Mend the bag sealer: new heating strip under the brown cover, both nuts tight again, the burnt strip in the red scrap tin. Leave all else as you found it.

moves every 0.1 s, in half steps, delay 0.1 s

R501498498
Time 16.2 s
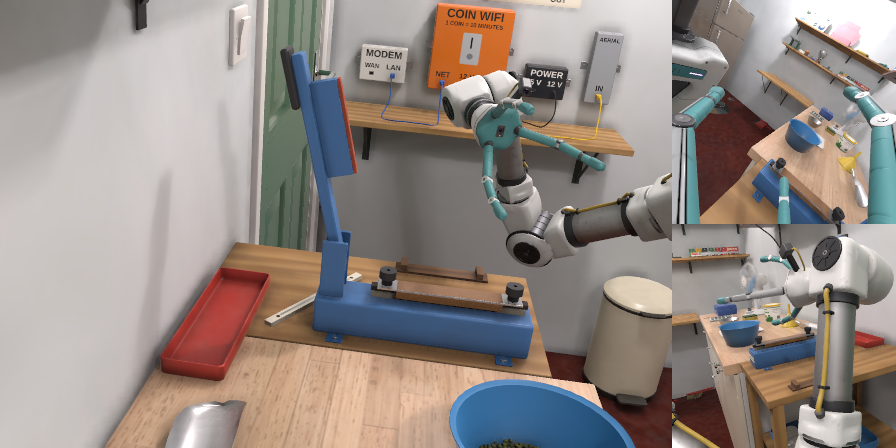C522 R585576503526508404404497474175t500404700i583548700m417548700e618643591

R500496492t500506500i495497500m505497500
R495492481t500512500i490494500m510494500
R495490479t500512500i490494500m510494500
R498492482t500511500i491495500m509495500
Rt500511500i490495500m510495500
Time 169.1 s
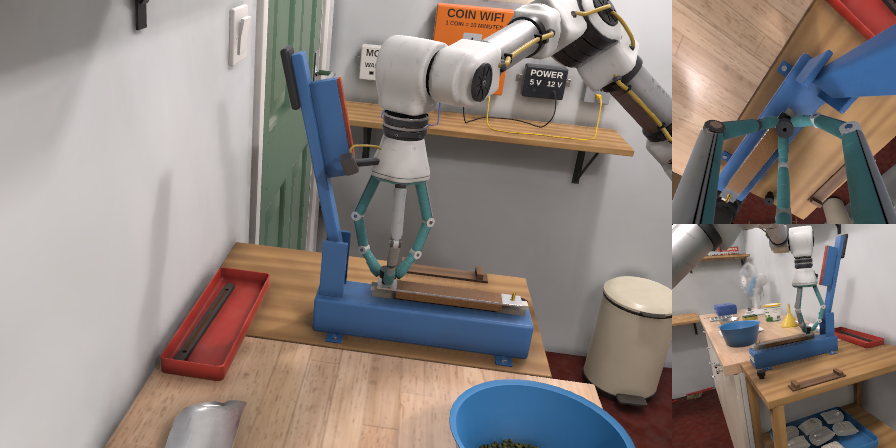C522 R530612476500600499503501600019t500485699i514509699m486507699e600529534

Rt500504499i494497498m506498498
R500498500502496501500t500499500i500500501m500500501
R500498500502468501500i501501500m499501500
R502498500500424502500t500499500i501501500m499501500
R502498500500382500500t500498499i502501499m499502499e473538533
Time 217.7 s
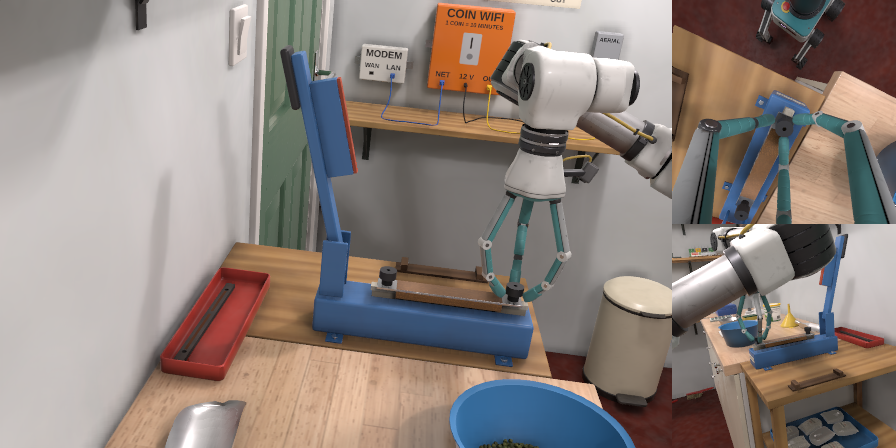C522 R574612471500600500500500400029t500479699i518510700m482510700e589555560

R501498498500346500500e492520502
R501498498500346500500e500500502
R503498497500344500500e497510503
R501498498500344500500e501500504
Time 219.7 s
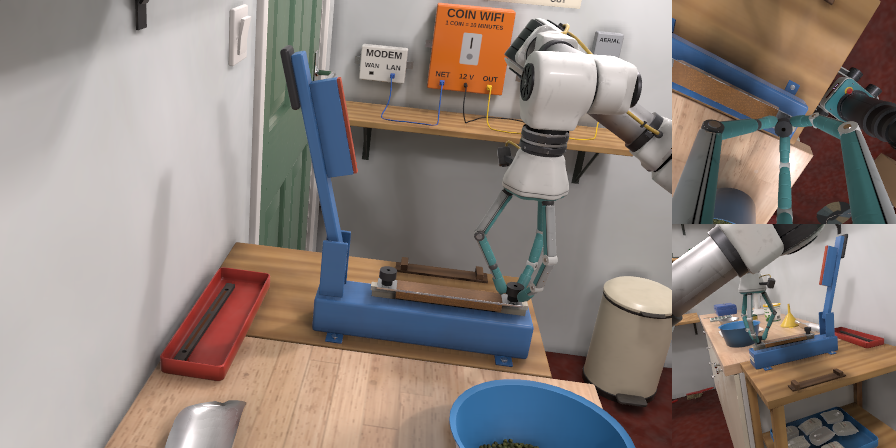C522 R574613471500600500592499462019t500484699i513508699m487509699e596541560

R501496498502658500500
R501496498500658500500m510491496e544434486
R502498500500658500500e547434481
R500498500500656500500t500506498i490494496m508492497e552430476
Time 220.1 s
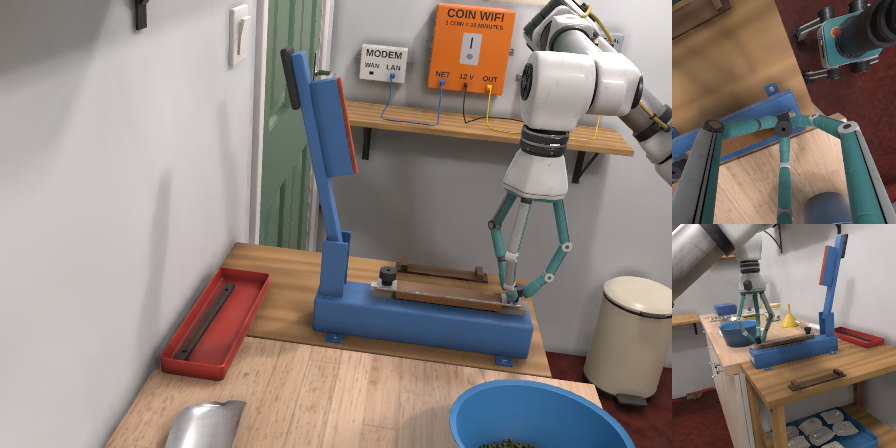C522 R574613471500600500530500405019t500484699i513508699m487509699e603531557

R502498500502656500500t500507498i489493496m509492496
R502496500502658500500t500508498m509491496e534458480
R502496500502658500500e516480490
R502498500500658500500e504496499
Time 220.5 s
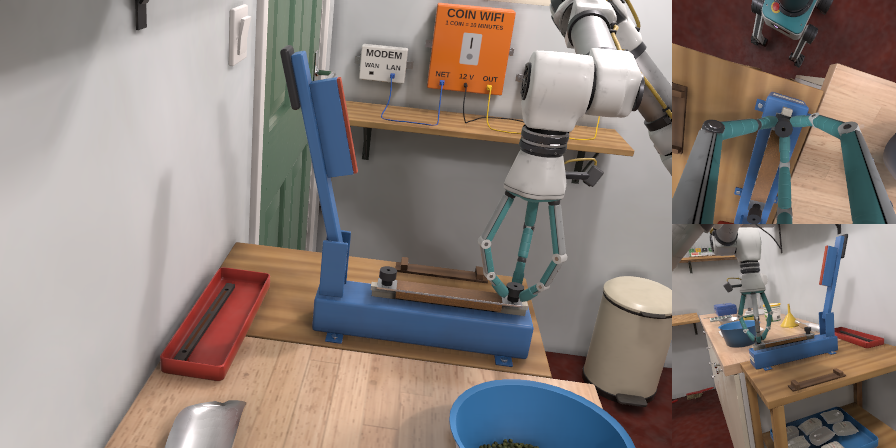C522 R574613471500600500446500416019t500484699i513508699m487509699e609522554

R502498500500658500500e499502502
R502498500500658500500e497504503
R502498500500658500500e496504501
R502496500502658500500e496504501
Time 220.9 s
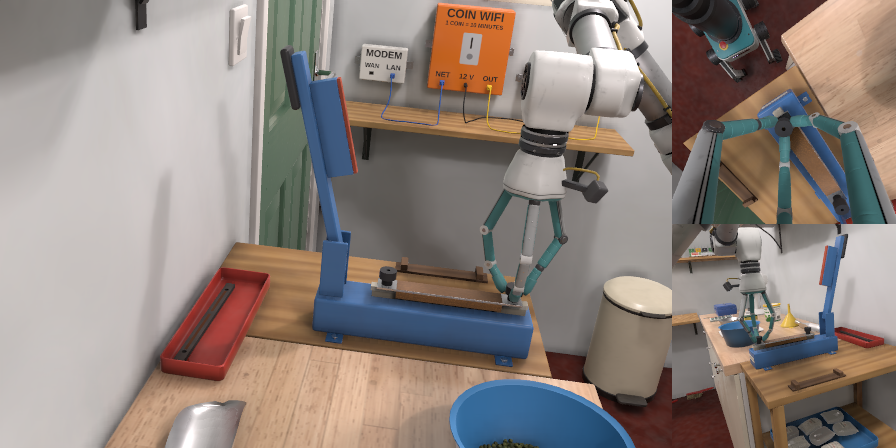C522 R574613471500600500401500488019t500484699i514508699m487509699e610522554

R503498497502658500500t500505499i492495497m505493498e496504501
R503498497500658500500t500506498i491495496e496504501
R503498497500656500500t500505498i491496497m504493498e500500500
R503498497500656500500
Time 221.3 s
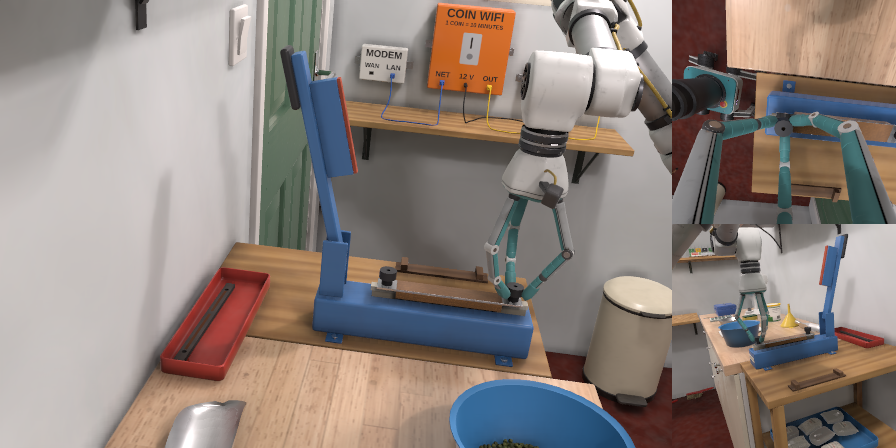C522 R574613471500600500420500560019t500483699i514507699m487509699e609522554

R501498498500658500500
R501496496500632500500t500506498i490497497m504491497
R501496498502586500500t500508498i487499496m507493497
R501498498t500506498i488502497m506493497
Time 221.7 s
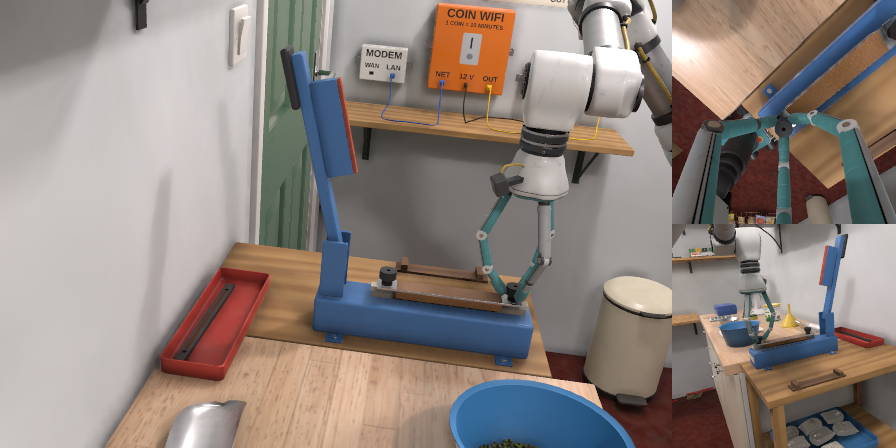C522 R574613471500600499487501599019t500484698i515504699m486508699e614517551

R501498498500516500500t500505499i487504497m506491497
Rt500506499i486504497m507489497
Rt500507498i484504496m508488496
Rm509487496
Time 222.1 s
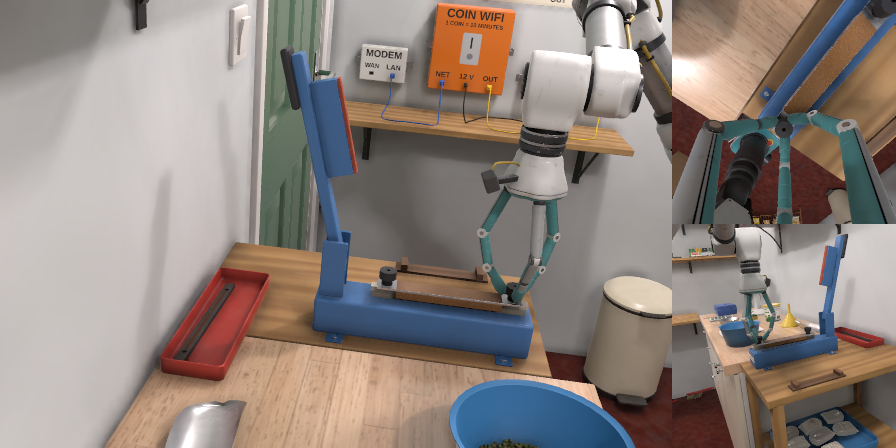C522 R574613471500600499499501600019t500484699i515504699m486509699e615516549

Rt500505498i489500497m507490496
Rt500501500i496500499m502497499
Rt500499500i501500500m500501500
Rt500499500i501501500m499501500
Rt500498500i501502500m498501500
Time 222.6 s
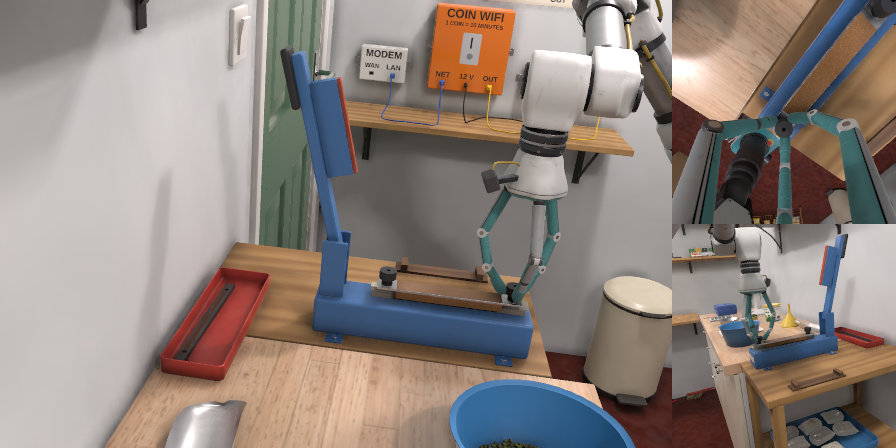C522 R574613471500600499499501600022t500483699i517504699m486511699e615516549

Rt500498500i501502500m497501500
Rt500495500i504504500m495502500
Ri504505500m496501500
R501498498i502505500
hold
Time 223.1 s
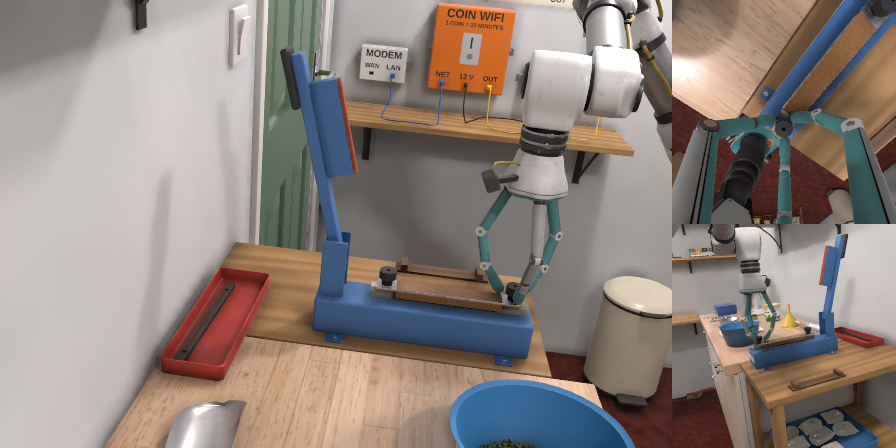C522 R574613471500600499499501600031t500478699i520508699m481512699e615516549

R501496498t500496501i502503500m497501500
R501490498i503503500
R501480498m497501500
R501466498t500493500i506504500m494503500
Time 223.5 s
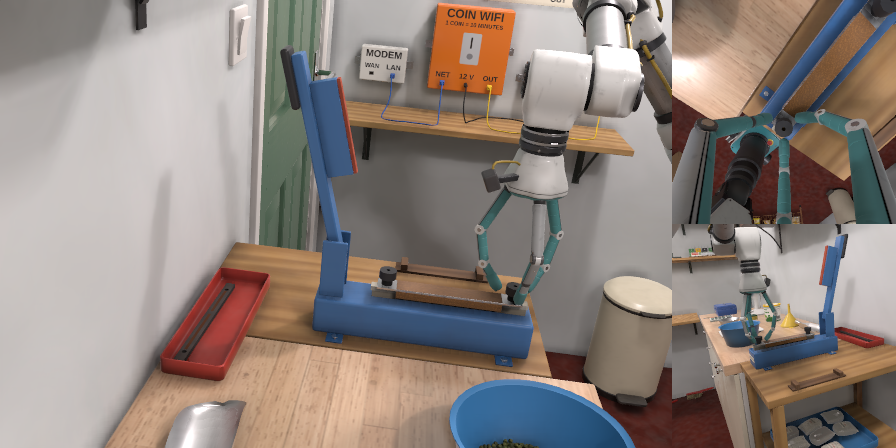C522 R574612471500600499499501600038t500474700i522512699m478513699e616516549

R502450500500496500500t500497500i502501500m497501500
R504430507501474504500t500494500i505503500m494503500e513496522
R507418521499448506500t500491500i508505500m491505500e502512551
R513424548499426515500t500485500i513508500m487508500e500528590
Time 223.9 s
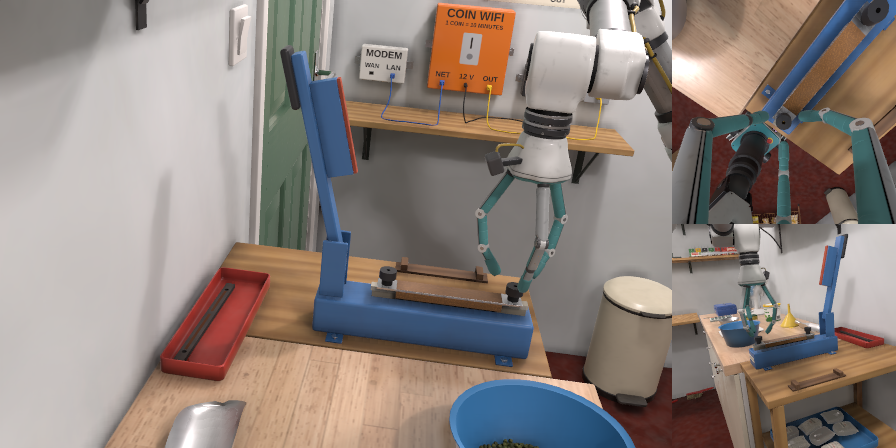C522 R574605471500600499496501600048t500469700i526515699m473515700e617515551

R520438576501416520500t500483500i515509500m485509500e510538621
R525454597502414528500t500483500i515509500m485509500e532538636
R526462605503414532500t500484500i515509500m485509500e547540639
R528466604508414533500t500484500i515509500m485509500e556544637
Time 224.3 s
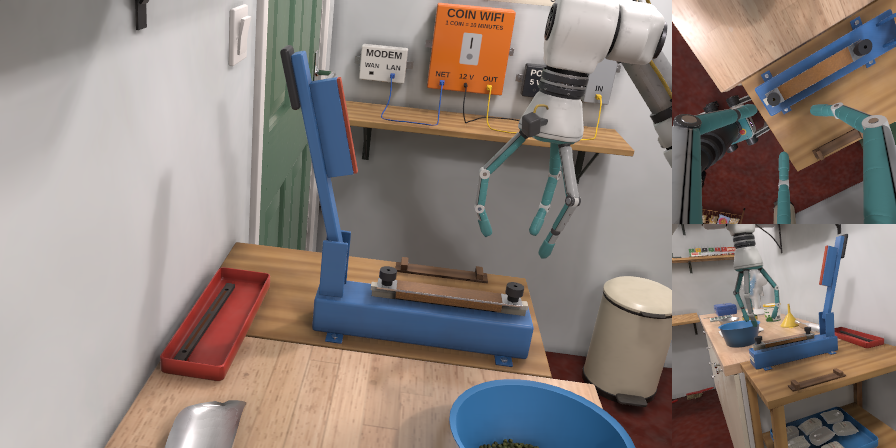C522 R576595481490600497454498589089t500448700i544525699m456525700e620519567

R526468605510414533500t500484500i515509500m485509500e561552632
R526470605516416533500t500483500i515508500m485508500
R525472599518422533500t500483500i515508500m486508500
R521480571514444524500t500483500i515508500m486508500
